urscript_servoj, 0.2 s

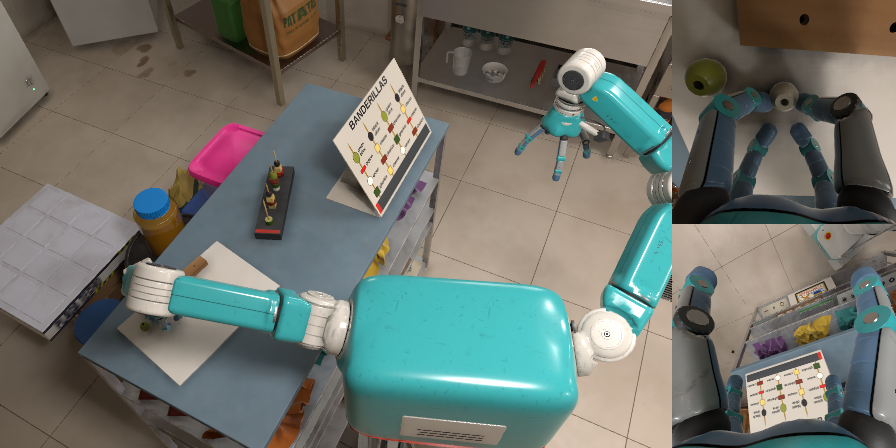R joints 116 55 -69 78 -62 115 146, 439 -205 435, 0 0 -100, 0 100 0, 126, tips 0 -73 123, 72 0 123, 0 72 123, -72 0 123. L joints 42 119 -99 91 -50 42 -22, 165 718 24, 1 0 -100, 96 28 1, 26, tips 0 21 123, 21 0 123, 0 -18 122, -17 0 122. Torso joints 482. Base. Camera -491 124 1313, 61 11 -78, 12 -99 -5
servoj([2.0215, 0.9677, -1.1972, 1.3611, -1.0856, 2.0130, 2.5493]) # right
rq_move(0) # right
set_thumb([0.000, -0.073, 0.123]) # right
set_index([0.072, 0.000, 0.123]) # right
set_middle([0.000, 0.072, 0.123]) # right
set_ring([-0.072, 0.000, 0.123]) # right
servoj([0.7369, 2.0684, -1.7229, 1.5809, -0.8766, 0.7332, -0.3926]) # left
rq_move(202) # left
set_thumb([0.000, 0.021, 0.123]) # left
set_index([0.021, 0.000, 0.123]) # left
set_middle([0.000, -0.018, 0.122]) # left
set_ring([-0.017, 0.000, 0.122]) # left
set_torso([0.482])
set_base([0.000, 0.000, 0.0000])

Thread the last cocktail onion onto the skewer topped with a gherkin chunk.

servoj([0.7338, 2.0750, -1.7249, 1.5941, -0.8782, 0.7254, -0.3901]) # left
rq_move(196) # left
set_thumb([0.000, 0.023, 0.123]) # left
set_index([0.021, 0.000, 0.122]) # left
set_middle([0.000, -0.022, 0.123]) # left
set_ring([-0.022, 0.000, 0.123]) # left
set_base([0.000, 0.000, 0.0001])
